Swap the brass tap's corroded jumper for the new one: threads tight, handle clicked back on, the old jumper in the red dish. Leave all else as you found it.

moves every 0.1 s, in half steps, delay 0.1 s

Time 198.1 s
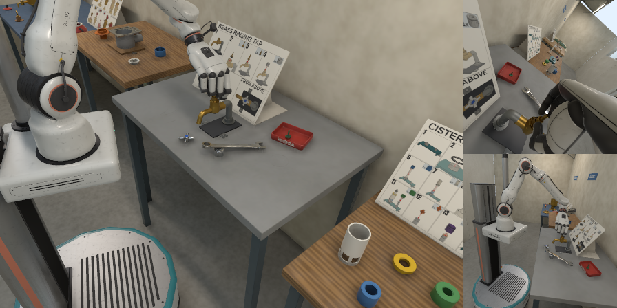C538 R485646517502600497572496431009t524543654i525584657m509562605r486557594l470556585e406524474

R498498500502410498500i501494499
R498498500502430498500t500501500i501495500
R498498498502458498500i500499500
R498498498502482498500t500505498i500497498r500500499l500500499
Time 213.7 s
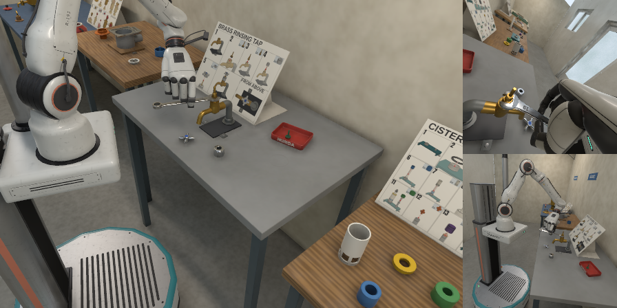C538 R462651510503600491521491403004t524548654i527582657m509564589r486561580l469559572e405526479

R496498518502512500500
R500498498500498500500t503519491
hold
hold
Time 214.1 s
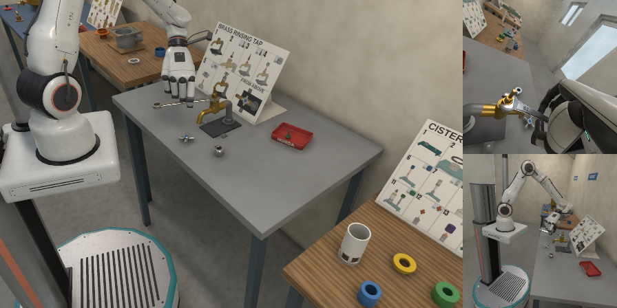C538 R462651510502600492515491401003t524550653i527584658m509564589r486561580l469559572e406527479

hold
hold
hold
R498498494502496500500t504518491i503477487
R498498490502490500500t503516492i502479488
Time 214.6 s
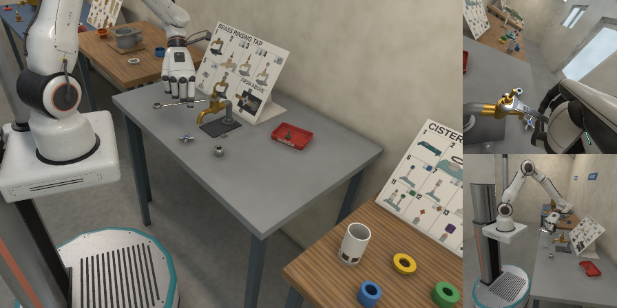C538 R462651510502600491516491402003t523550654i527583658m509564589r486561580l469559572e406527480

R488498486500490500500t503516493i503480490
R478498483t503516493i502482490
R474496481t502515493i499482490
R474496481
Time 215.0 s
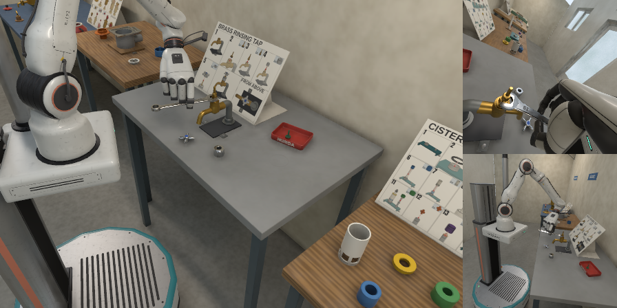C538 R460651508503600492521491403004t524548654i527582658m509564589r486561580l469559572e404525477

R474498483t502514494i502483491
R478498485
R486498490
hold
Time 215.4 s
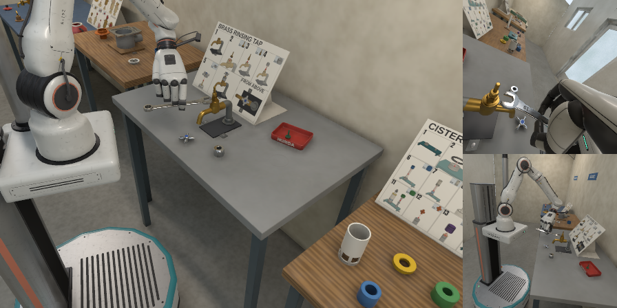C538 R455651505503600492522491403004t524548654i526582658m509564589r486561580l469559572e401523474

hold
hold
R508478492500508500500
R518464482502518500500
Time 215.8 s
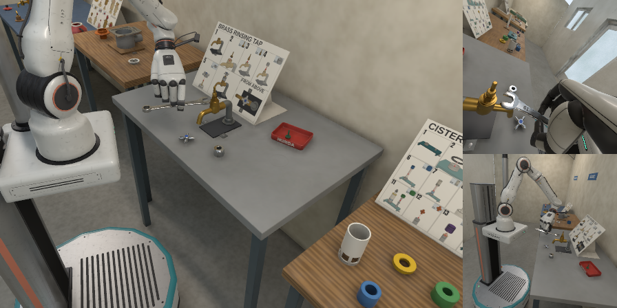C538 R454651504503600492521491403004t524548654i526582658m509564589r486561580l469559572e400523474

R539472467504536500500t502514494i502484491
R555494451504554500500
R567504444502562500500
R569506444502564500500
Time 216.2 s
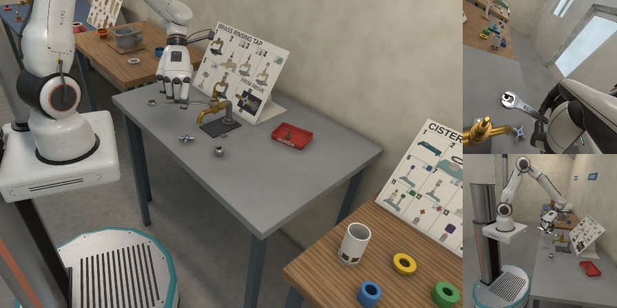C538 R462646498501600494496494400004t524548654i525582658m509564589r486561580l469559572e405523471

R569504442502564500500
R567506442502562500500
R567510442502564500500
R567516444502564502500
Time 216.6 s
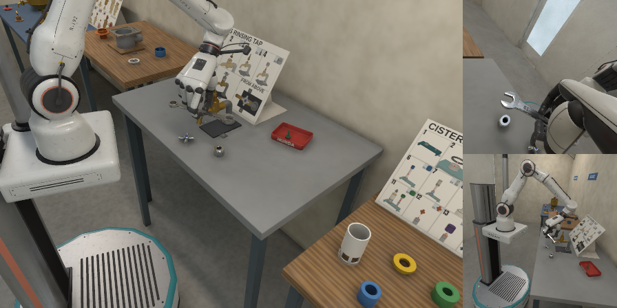C538 R477647487497600496450495414004t524548654i525582658m509564589r486561580l469559572e421529471

R567520444502562502500
R567526442500562502500
R567530442500562500500
R567536444500562500500
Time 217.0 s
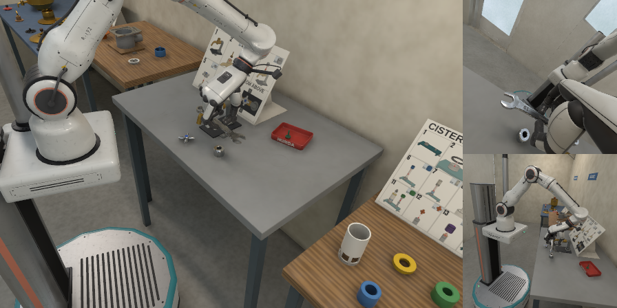C538 R492652475493600499415493447004t524548654i525582658m509564589r486561580l469559572e439539466

R569540444500564502500
R569544442500564502500
R569546442498562502500
R565546443498560502500
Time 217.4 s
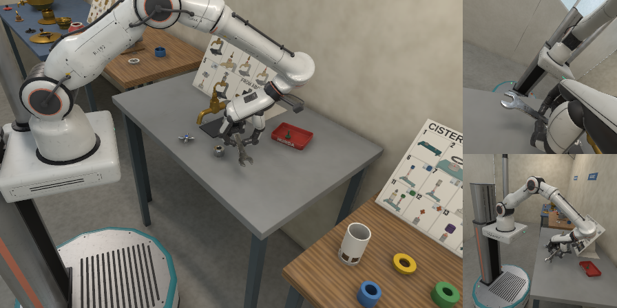C538 R507661463490599502401490493004t524548654i525582658m509564589r486561580l469559572e455555455

R559546451498554502500
R551546457498546500500
R533550475500528498500
R512552490500510496500t500511496i502488494
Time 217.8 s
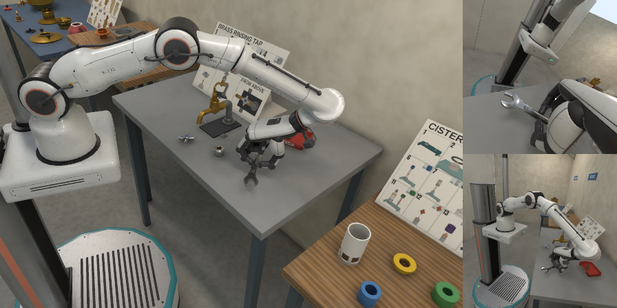C538 R521671453486599504407485534004t524548654i525582658m509564589r486561580l469559572e466574444

R500542502t500504498i501496498
R500524504t500499500i500501500
R500510502t501499500
Rt501499500i500501500
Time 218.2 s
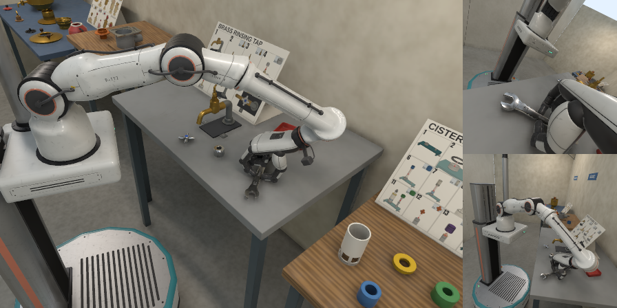C538 R522681451487599505409486539006t523547654i525584658m509564589r486561580l469559572e469581442

Rt501498500i500502499
Rt500494500i499507499m500499502r500499502l500499502
Rt500494500i499508499m500499508r500496504
Rt500497500m500497510r500498508l501497507
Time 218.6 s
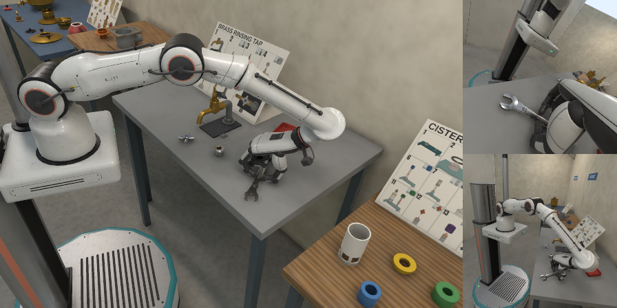C538 R523681451488599505409487538010t524544654i525587657m509564590r486560580l469559573e468580442

R496498502t500499501m500499510r500499506l501499504
Rm500500507r500500504l502497505
Rm500501505r500500503l501498504
Rr500500503
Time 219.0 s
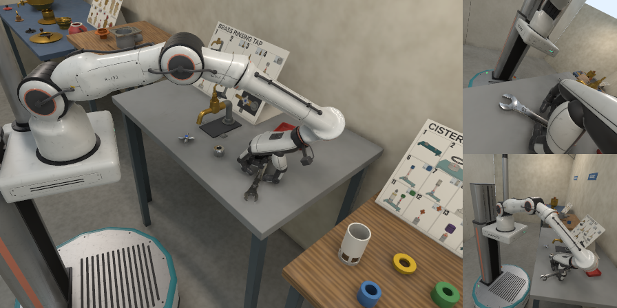C538 R522681452488599505408487538015t524541654i524593657m509562602r486558588l470556579e468580442

Rr500500503l500500502
Rm500500501r500500503l500500502
R498488500r500500503l500501502
R498466500
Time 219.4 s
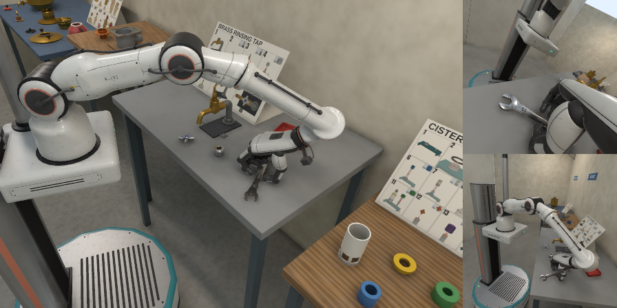C538 R522681452488599505408487538016t524541655i524593657m509562605r486557592l470554583e468580442

R496452504502488498500t500494500i500505499
R488454508504468496500i499506499
R480468514504452496500
R474480517504444496500
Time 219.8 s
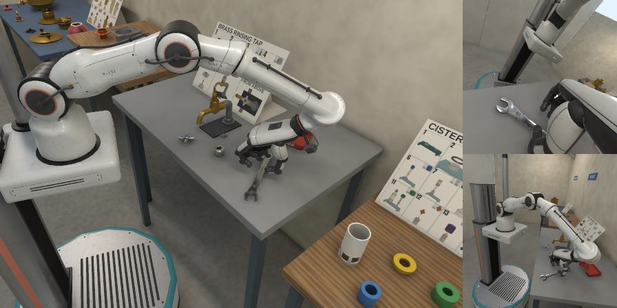C538 R521672453490599505403489523023t524536655i524598656m509562605r486557594l470555584e466574444

R472488519504438496500
R472488517502436496500
R472488517502436498500
R472488517502436498500
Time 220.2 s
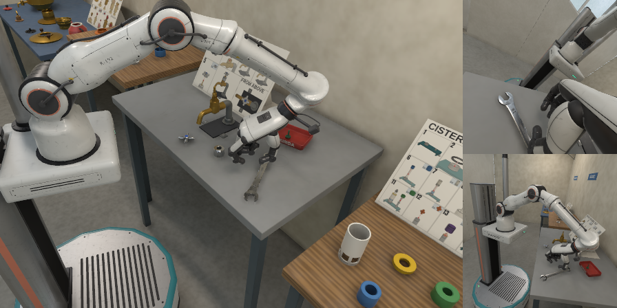C538 R516670456492600504403493477024t524535655i524599656m509562605r486557594l470555584e461564453

R474490517502436496500
R472488517502436496500
R472488517502436496500
R474490515502436496500
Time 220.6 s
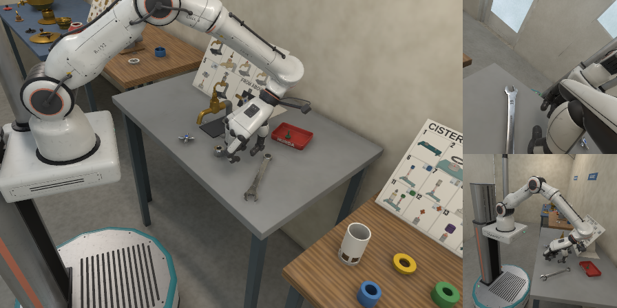C538 R510668460493600503424497435024t524535655i524599656m509562605r486557594l470555584e452552461

R474490515502438496500
R474492517500438496500
R474494517500438496500
R476496515500438496500
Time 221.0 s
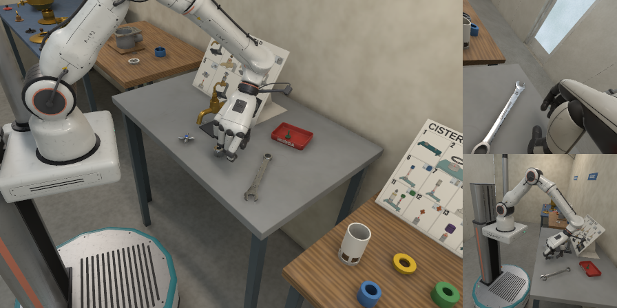C538 R505666464496600502462501407024t524535655i524599656m509562605r486557594l470555584e441540465

R476498515500438496500
R474500517500438498500
R474502517500438498500
R476502515500438496500
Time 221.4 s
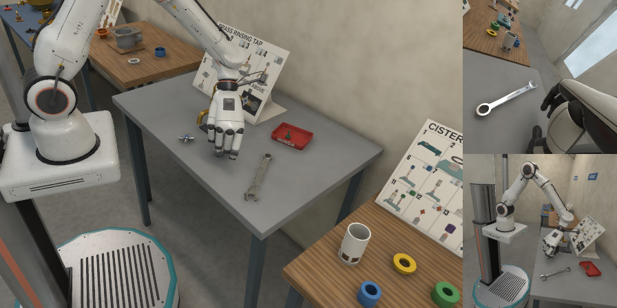C538 R500667467497600501509501400024t524535655i524599656m509562605r486557594l470555584e428532466

R476502515500438496500
R476502515500438496500
R476502515500438496500
R476502515500438496500
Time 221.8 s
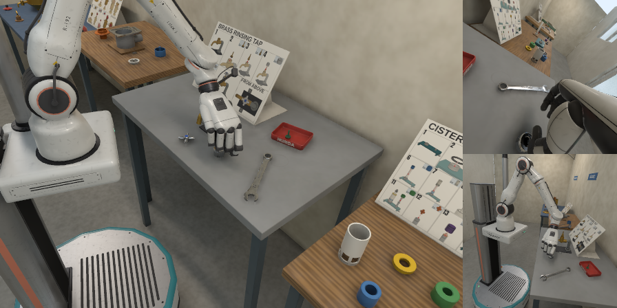C538 R495668471499600500554500416024t524535655i524599656m509562605r486557594l470555584e417525464

R478502515500440496500
R478502515500440496500
R480502514500448498500
R484502512500460498500
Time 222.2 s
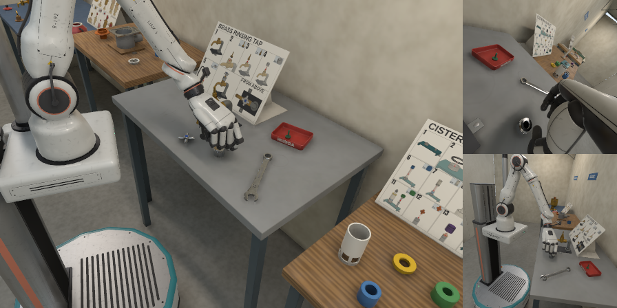C538 R490669474502600499586498449024t524535655i524599656m509562605r486557594l470555584e408521459

R490500506500474498500
hold
R500498500
hold
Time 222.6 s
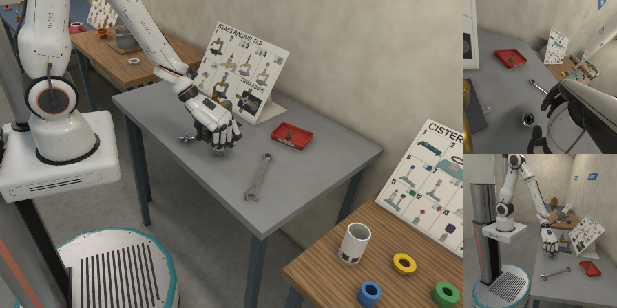C538 R488669476503600499593497463024t524535655i524599656m509562605r486557594l470555584e405520456

hold
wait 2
R500500496
hold
hold
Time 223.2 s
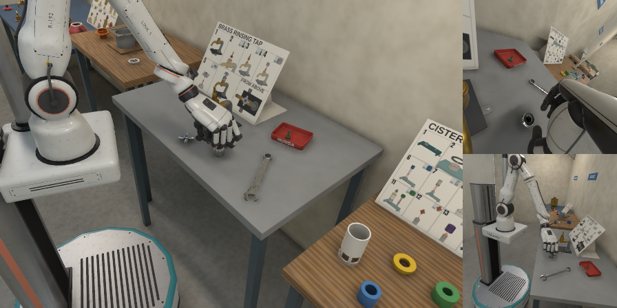C538 R489669476503600499593497462024t524535655i524599656m509562605r486557594l470555584e405520456

R500498498
hold
R500500500
R504514508
R510528516500498500500
R512534516
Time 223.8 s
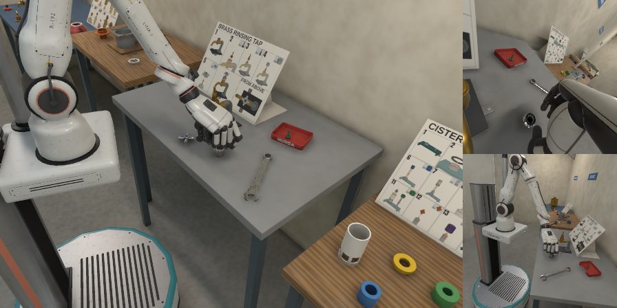C538 R489671477502600499593497462024t524535655i524599656m509562605r486557594l470555584e407520457

R508534512t500501500i500498500
R502530506
R500526502i500499500
R500514500
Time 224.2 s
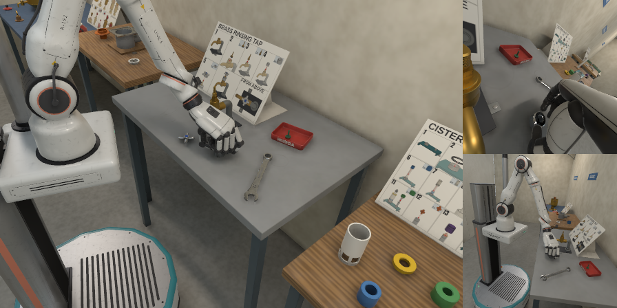C538 R491678479502600498593497463023t524535655i524597656m509562605r486557594l470555584e415524463

hold
hold
Rt500503500i500498500
Rt500505500i500495500
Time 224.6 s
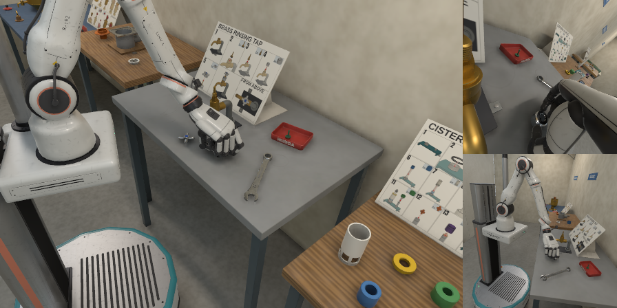C538 R491680479503600499593497463023t524536655i524597656m509562605r486557594l470555584e416525464

hold
Rt500503500i500495500
Rt500497500i500499500
Rt500500499i500498499m500500499r500500499
Rt500504498i501495498m500500495r500500496l501501497
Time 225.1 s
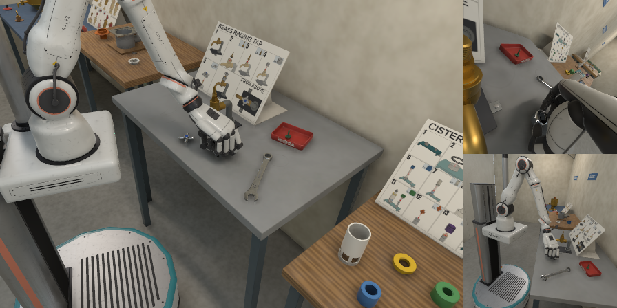C538 R491680479503600499593497463018t524538655i524593657m509562605r486557594l470555584e416525464

Rt500507497i501493497l501501496
Rm500500495r500500496
Rt501507498i501493498m500500496r500500496l501501497
Rm500500496r500500496l501501497
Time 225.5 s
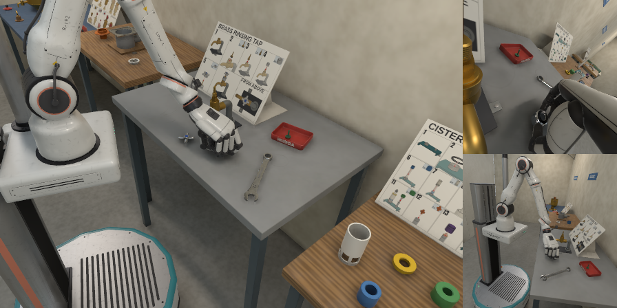C538 R491680479503600499593497463016t524540654i525591656m509562599r486557589l470556580e416525464

Rm500500496r500501496l500501497
Rm500500496r500501496l500501497
R498496498m500500496r499501496l500501497
R498480498m500500496r499501496l500501497
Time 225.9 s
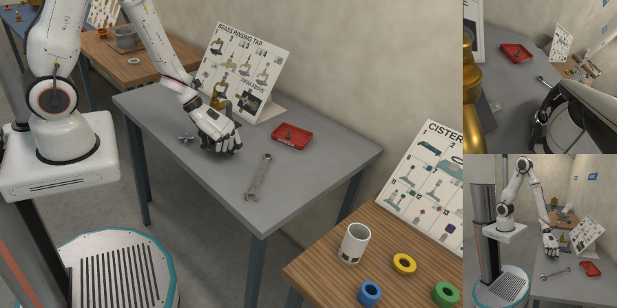C538 R491680479503600499593497463015t524540654i525591656m509562594r486558584l470558576e416525464

R500458500
R500436504500496500500m500501497r500502498l500501498
R498420512500492500500
R495408524500488500500
